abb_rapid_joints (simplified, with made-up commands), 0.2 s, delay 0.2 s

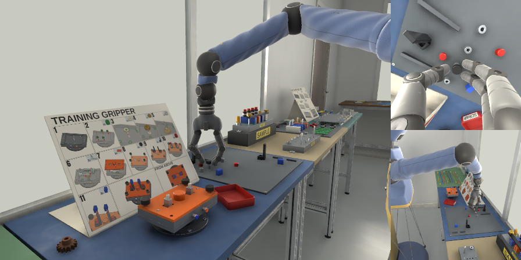R joints 114 31 -126 107 -64 14 -46, 739 -178 38, -3 -1 -100, -88 -47 3, 26, tips 0 -25 177, 15 23 178, -15 23 179. Torso joints 663. Base. Camera 185 646 342, 59 -79 -19, -80 -60 -1
MoveAbsJ [113.7,31.1,-125.8,107.2,-63.8,13.6,-45.6], v10, fine, tool0;
g_MoveTo 25.6;
Set_thumb [0.0,-24.8,176.5];
Set_index [15.2,23.2,178.1];
Set_middle [-15.2,23.5,178.7];
Set_torso [663.3];
Set_base [0.0,0.0,0.0];

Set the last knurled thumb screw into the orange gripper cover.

MoveAbsJ [113.5,31.1,-125.8,107.2,-63.7,13.3,-45.5], v10, fine, tool0;
g_MoveTo 17.4;
Set_thumb [0.0,-20.3,176.5];
Set_index [15.2,18.7,178.1];
Set_middle [-15.2,17.4,177.7];
